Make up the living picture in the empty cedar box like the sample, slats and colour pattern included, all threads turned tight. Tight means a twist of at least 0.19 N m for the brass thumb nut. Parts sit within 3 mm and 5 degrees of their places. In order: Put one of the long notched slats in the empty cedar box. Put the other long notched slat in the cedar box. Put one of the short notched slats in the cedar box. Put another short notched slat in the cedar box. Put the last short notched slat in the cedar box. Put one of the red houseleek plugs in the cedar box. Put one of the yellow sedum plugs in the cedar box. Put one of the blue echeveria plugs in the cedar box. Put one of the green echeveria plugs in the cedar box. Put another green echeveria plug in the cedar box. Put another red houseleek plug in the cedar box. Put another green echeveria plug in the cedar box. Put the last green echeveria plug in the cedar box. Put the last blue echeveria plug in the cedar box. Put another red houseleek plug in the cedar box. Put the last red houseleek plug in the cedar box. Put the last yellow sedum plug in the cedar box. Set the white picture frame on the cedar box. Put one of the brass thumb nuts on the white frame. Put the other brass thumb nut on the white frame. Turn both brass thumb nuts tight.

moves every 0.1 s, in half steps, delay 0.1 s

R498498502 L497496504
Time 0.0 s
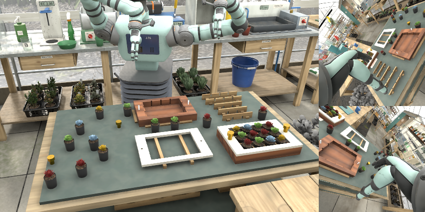C529 R475613571500600500489500401081t513490603i518589604m503590605e410548624 L566591583500600500511500599081t513510603i518411604m503410605e609596644

B503500505
B511500519
B522499536
B531499550
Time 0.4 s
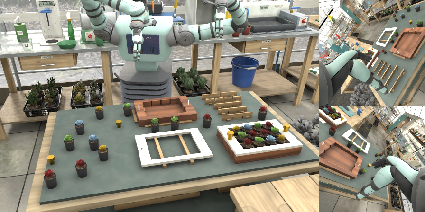C529 R477612570500600499491500400081t513490603i518589604m503590605e412548620 L569591584500600500509500600081t513510603i518411604m503410605e610596646

B537500559
R499498498 B539500563
B538500561
B533500553
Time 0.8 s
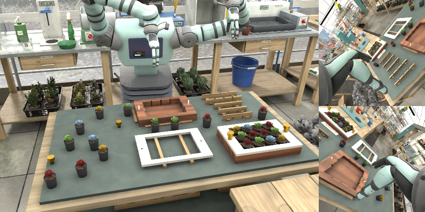C529 R499613552500600500511500401081t513490603i518589604m503590605e423548593 L586592584500600500489500599081t513510603i518411604m503410605e614596653

B524500539
B513499522
hold
hold
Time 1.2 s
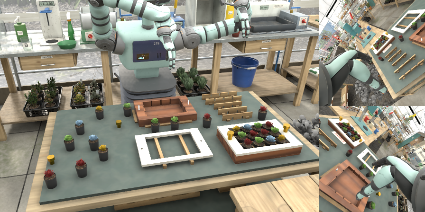C529 R512613546500600500520500402081t513490603i518589604m503590605e433547577 L595592586499600500479500598081t513510603i518411604m503410605e616596659

hold
hold
hold
hold
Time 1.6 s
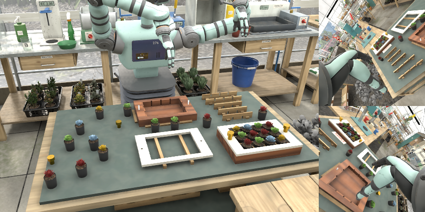C529 R511612547500600500521500402081t513490603i518589604m503590605e433548577 L594591588500600500480500598081t513510603i518411604m503410605e616596659

hold
hold
hold
hold
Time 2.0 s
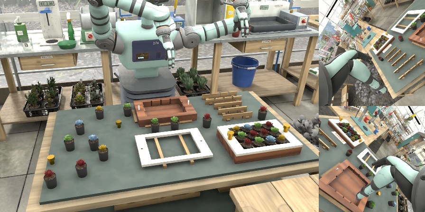C529 R511613547500600500521500402081t513490603i518589604m503590605e433548577 L594591587500600500480500598081t513510603i518411604m503410605e616596659

R497492501 L498492504
R498478504e499490497 L497478505e499480506
R496460507498500499500e498474499 L496460507498500499500e497458514
R496446507e499464502 L494446508e495442518
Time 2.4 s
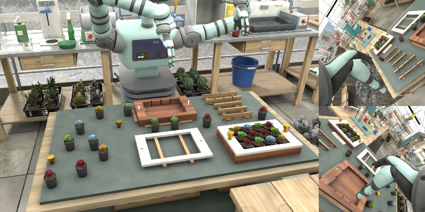C529 R511609547500600500520500402081t513490603i518589604m503590605e433547577 L595588587500600500480500598081t513510603i518411604m503410605e615594659

R494444506e499464502 L494442508e492438514
R497450501e501466503 L496448503e492440514
R499460497e504468502 L499458497e494446515
R499464497e503470499 L500464496e494448515
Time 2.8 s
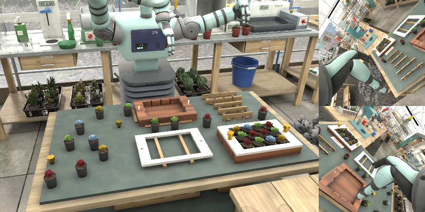C529 R511598548500600499521499402081t513490603i518589604m503590605e432538578 L594577588500600499480501598081t513510603i518411604m503410605e614581663

R499468497e503470499 L499468497e496450516
R498480499e505478496 L498478499500500500500e498462512
R497494501 L496492500
L497498501500500500500
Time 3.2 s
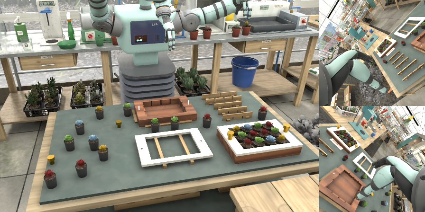C529 R511593547500600499520499402081t513490603i518589604m503590605e433532578 L595571587500600500480500598081t513510603i518411604m503410605e613570666

R496500498502500501500 L498498499
hold
hold
E495505
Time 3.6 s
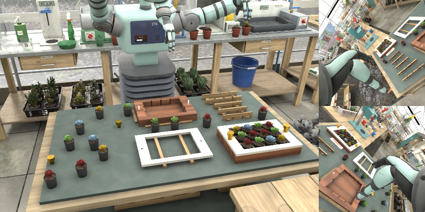C529 R511594546500600500520500402081t513490603i518589604m503590605e433532578 L595572586500600500479500598081t513510603i518411604m503410605e613570666

R497494505 E477525
E453550
E437567
E440563
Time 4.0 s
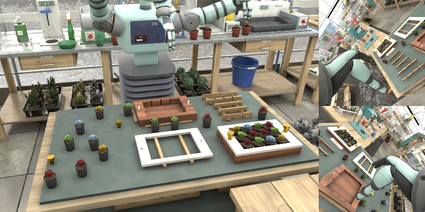C529 R511593547500600500520500402081t513490603i518589604m503590605e433532578 L594572587500600500480500598081t513510603i518411604m503410605e613570666

E461541
hold
hold
hold
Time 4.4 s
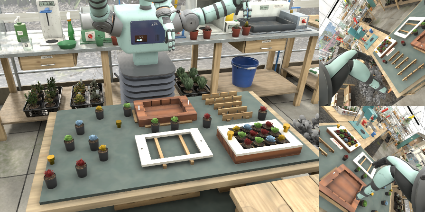C529 R511593547500600500520500402081t513490603i518589604m503590605e433532578 L594572587500600500479500598081t513510603i518411604m503410605e613570666

hold
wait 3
L500502500500498500500
L507514493500496502500
L514528482499492504500e507520493
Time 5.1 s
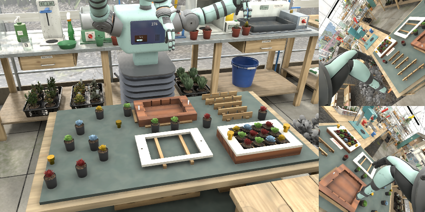C529 R511593547500600500520500402081t513490603i518589604m503590605e433532578 L595572587500600500479500598081t513510603i518411604m503410605e613570666

L520544473501488504500e509524487
L519560465501486504500e509530484
L516574458499486504500e510538480
L508584451499488504500e511544474
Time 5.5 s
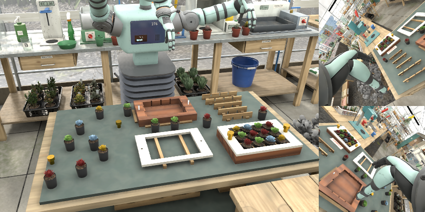C529 R511593547500600500520500402081t513490603i518589604m503590605e433532578 L599580582497600500472499596081t513510603i518411604m503410605e615575664

L494592446499492504500e509542465
L481596443e507544456
Re500502498 L467596442500502498500e504544448
L454594444500506498500e501540445
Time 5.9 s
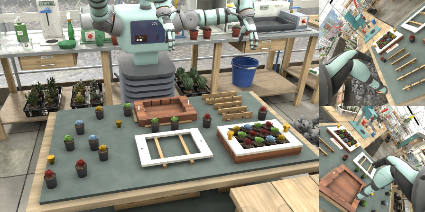C529 R511593547500600500520500402081t513490603i518589604m503590605e433532578 L599603569493600501465497594081t513510603i518411604m503410605e617584657

L445584448499510496500e497530444
L439574457497512495500e494524448
L439562467497514495500e493520454
L445548477497514495500e493514462
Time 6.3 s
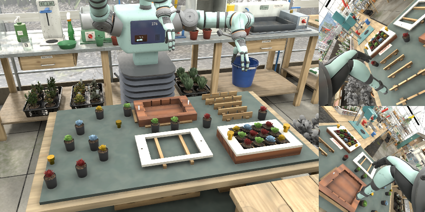C529 R511593547500600500520500402081t513490603i518589604m503590605e433532578 L589623557496600502471497596081t513510603i518411604m503410605e616591645

L456536483497510495500e494510468
L469522490496508497500e496506481
L482508496
hold
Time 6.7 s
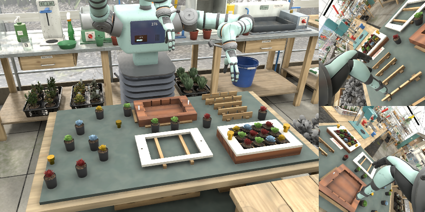C529 R511593547500600500520500402081t513490603i518589604m503590605e433532578 L580632552500600500479500598081t513510603i518411604m503410605e615592638

hold
hold
hold
hold
hold
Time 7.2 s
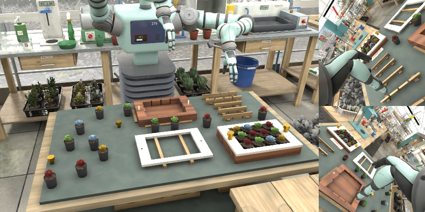C529 R511593547500600500520500402081t513490603i518589604m503590605e433531578 L579632552500600500480500598081t513510603i518411604m503410605e615593638

L497494504
L495492503
hold
hold
hold
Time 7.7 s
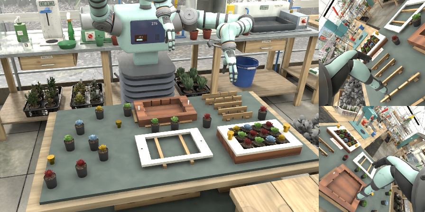C529 R511593547500600500520500402081t513490603i518589604m503590605e433531578 L579632552500600500480500598081t513510603i518411604m503410605e615592638

R499498504500500498500
R502504509508502491500
R511510518518506481500e491516486
R516516530530510473500e487520481
R527518540544514464500e481528474
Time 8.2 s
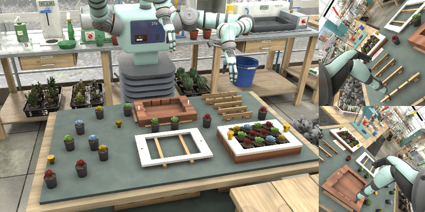C529 R512594548505600505519504402081t513490603i518589604m503590605e432533576 L579632552500600500480500598081t513510603i518411604m503410605e615592638

R533512549556522452500e474536468
R538500555568530444500e466544465
R542482555584538439500e460552464
R540460545597548434500e456560463
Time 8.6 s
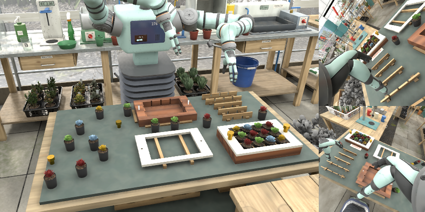C529 R521597560542581541511540409081t513490603i518589604m503590605e426540570 L579632552500600500480500598081t513510603i518411604m503410605e615592638

R534436525609558432500e446570463
R521414496624566431500e441574468
R502404462636572433500e438580473
R475404420645574435500e433584480
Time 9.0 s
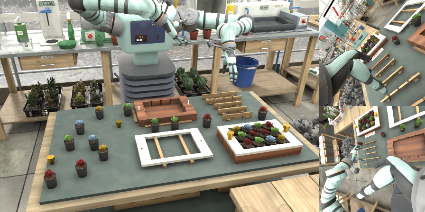C529 R531582566587506549515591462081t513490603i518589604m503590605e415553563 L579632552500600500480500598081t513510603i518411604m503410605e615592638

R446420383656576435500
R415450355660576436500
R387492341662574434500
R364534344660574434500
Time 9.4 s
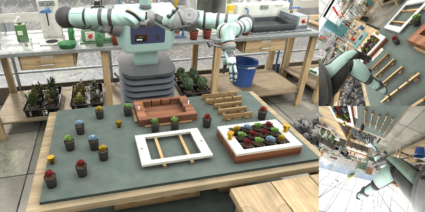C529 R521564539580453463560567544081t513490603i518589604m503590605e400569561 L579632552500600500480500598081t513510603i518411604m503410605e615592638

R346572361654574435500
R338602390645574437500
R339622427635576439500e442554535
R344632463623576445500e443548540
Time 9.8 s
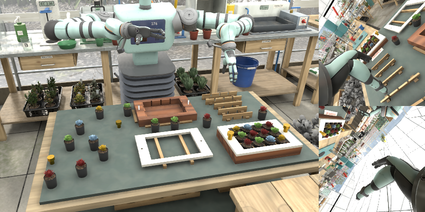C529 R488580506528515405594476524081t513490603i518589604m503590605e384583567 L579632552500600500480500598081t513510603i518411604m503410605e615592638

R356630496609574452500e449534541
R371620521598572460500e458524538
R386606538586568468500e464518538
R402588550574562476500e469514535
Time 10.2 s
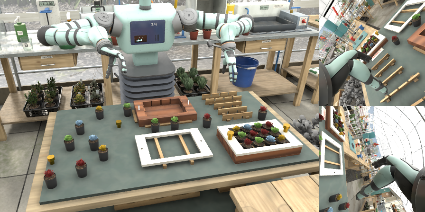C529 R456611504501581441570458442081t513490603i518589604m503590605e373591576 L578632552500600500480500598081t513510603i518411604m503410605e615593638

R420570555561554482500e476508530
R435556552549546487500e484506521
R450540545540536494500e484504519
R464528536529526498500e492504511
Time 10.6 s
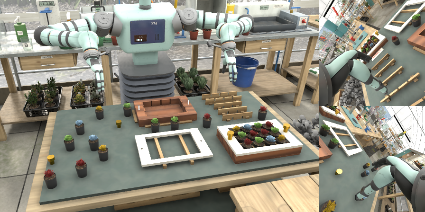C529 R437628516499599485534486407081t513490603i518589604m503590605e366593583 L578632552500600500480500598081t513510603i518411604m503410605e615592638

R477514524516516499500e495502507
R489506512508508500500
hold
hold
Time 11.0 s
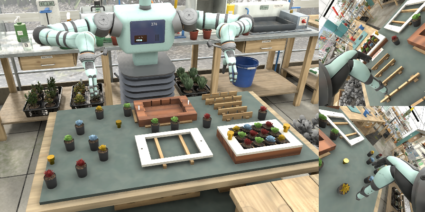C529 R432632521500600500520500402081t513490603i518589604m503590605e364593586 L578632552500600500480500598081t513510603i518411604m503410605e615593638

hold
hold
R499496504
R499494504
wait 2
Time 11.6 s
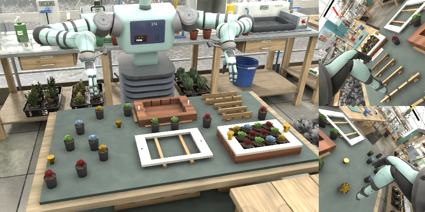C529 R432632522500600500520500402081t513490603i518589604m503590605e364593586 L578632552500600500480500598081t513510603i518411604m503410605e615593638

L501500504m500501500
L507512514t500494501i500506501m500506500
L513532525t500489501i500511501m500512500
L522560541t500488501i500513501m500512500
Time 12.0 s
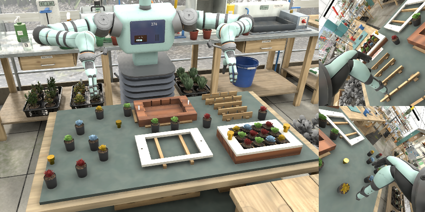C529 R432632521500600500520500402081t513490603i518589604m503590605e364592586 L579633553500600500480500598081t513509604i518413605m503412605e616593639

L530582553502500498500t500488500i500511500m500512500
L524588544t500489500i500511500m500512500
L514584523500500500500t500488500i500510500m500512500
L504562509t500488500i500511500m500511500
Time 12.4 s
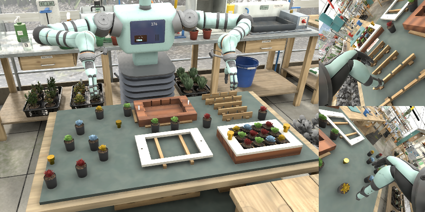C529 R432632522500600500520500402081t513490603i518589604m503590605e364592586 L584650562500600500480500598053t513494605i518428606m504428605e617595649

L499536504t501488499i500507499m500503499
L500516502t500501500i500502500m500501500
R499496504 Lt500499500i500502500m500503500
Lt500487497i500510498m500506499
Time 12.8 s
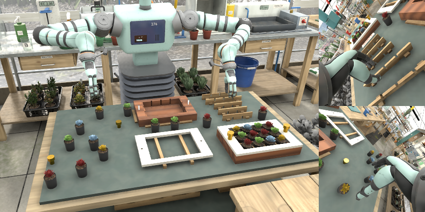C529 R432632521500600500520500402081t513490603i518589604m503590605e364593586 L585660563500600500480500598032t513482604i518438605m504436605e617600650

Lt503466488i499523493m500512497
Lt500496500i500502500m500502500
Lt499512503i500491502m500497501
Li501487503
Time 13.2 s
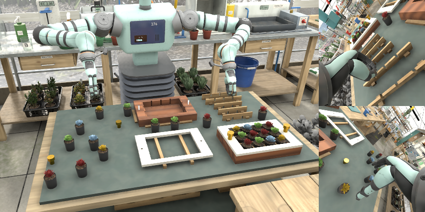C529 R432632522500600500520500402081t513490603i518589604m503590605e364592586 L585660563500600500480500598002t514463600i517452602m504445603e617600650

Lm500497501
hold
hold
hold
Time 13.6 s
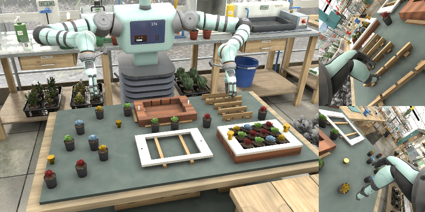C529 R432632522500600500520500402081t513490603i518589604m503590605e364592586 L585660563500600500480500598029t512481605i518440605m504439605e617600650

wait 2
L502514502t500494500i500504500m500505500
L502530502
L500532500t500494500i500504500m500505500
L500526500t500495500i500504500m500505500
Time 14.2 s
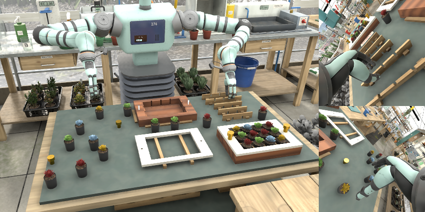C529 R432632522500600500520500402081t513490603i518589604m503590605e364592586 L585664563500600500480500598023t513478605i518442605m504443605e616602650

L500514502t500495500i500504500m500505500
Lt500495500i500504500m500505500
Lt500495500i500504500m500506500
Lt500495500i500504500m500506500
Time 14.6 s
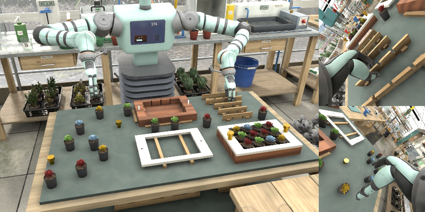C529 R432632522500600500520500402081t513490603i518589604m503590605e364592586 L585668563500600500480500598012t513472605i518447605m504449605e616605649

Lt500495500i500505500m500506500
Lt500495500i500505500m500506500
Lt500500499i500505500m500501499
L500496502t500500499i500505500
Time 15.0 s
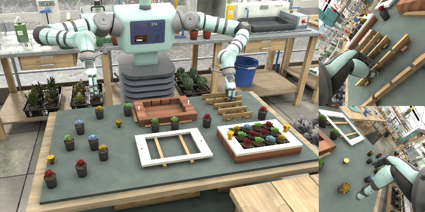C529 R432632522500600500520500402081t513490603i518589604m503590605e364592586 L585667563500600500480500598003t513468605i518452605m503454607e616605649

L500482502t500496499m500503499
L500462502t501491498i499502499m500505499
L500438502t501486496i499504497m500505498
L496418501t501485495i499506497m500505498
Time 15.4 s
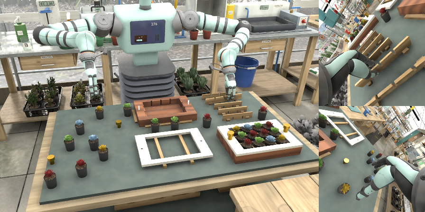C529 R432632522500600500520500402081t513490603i518589604m503590605e364592586 L585665563500600500480500598002t513469605i518455606m503455606e616603650

L479410494
L456416483i500508497
L422448470t500488496
L396482459
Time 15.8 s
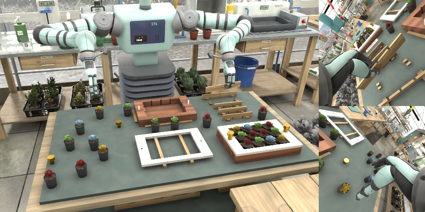C529 R432632522500600500520500402081t513490603i518589604m503590605e364592586 L581646561500600500480500598000t513467605i518453606m503455606e617595646

L383498452
L381500454
L382498456
L384498456
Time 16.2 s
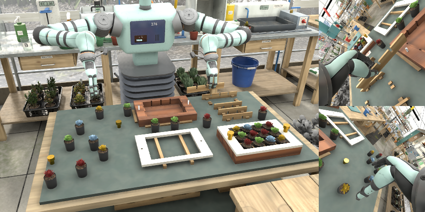C529 R432632521500600500520500402081t513490603i518589604m503590605e364592585 L556645551500600501480499598000t513467605i518454605m503455606e608606622

L384498456
L383500454
L385502455
L392506458498500502500
